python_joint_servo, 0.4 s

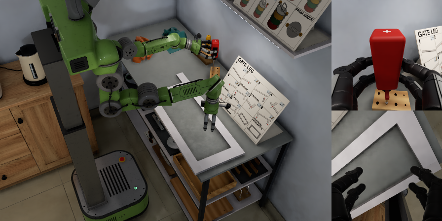R joints 17 -6 88 19 45 -127 153, 523 -329 165, 0 0 -100, -58 -82 0, 90, tips 19 -53 147, 18 53 147, -18 53 146, -18 -53 147. L joints 3 16 46 24 81 -39 23, 807 98 221, 84 -49 -24, -51 -86 -1, 34, tips 19 25 144, 18 -26 144, -18 -24 144, -18 26 145. Torso joints 739. Base. Camera -163 -1266 1463, 29 62 -73, 90 -43 -1
right.servo_j([0.291, -0.106, 1.540, 0.340, 0.786, -2.212, 2.678])
right.gripper.move(0.090)
right.move_thumb(0.019, -0.053, 0.147)
right.move_index(0.018, 0.053, 0.147)
right.move_middle(-0.018, 0.053, 0.146)
right.move_ring(-0.018, -0.053, 0.147)
left.servo_j([0.047, 0.283, 0.806, 0.417, 1.414, -0.689, 0.408])
left.gripper.move(0.034)
left.move_thumb(0.019, 0.025, 0.144)
left.move_index(0.018, -0.026, 0.144)
left.move_middle(-0.018, -0.024, 0.144)
left.move_ring(-0.018, 0.026, 0.145)
torso.move(0.739)
base.move(0.000, 0.000, 0.000)

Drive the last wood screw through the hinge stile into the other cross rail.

right.servo_j([0.291, -0.107, 1.542, 0.340, 0.787, -2.213, 2.678])
right.move_index(0.018, 0.053, 0.146)
right.move_ring(-0.018, -0.053, 0.146)
left.servo_j([0.047, 0.269, 0.839, 0.409, 1.390, -0.698, 0.441])
left.gripper.move(0.019)
left.move_thumb(0.019, -0.020, 0.116)
left.move_index(0.016, 0.032, 0.098)
left.move_middle(-0.020, 0.032, 0.098)
left.move_ring(-0.020, -0.033, 0.100)
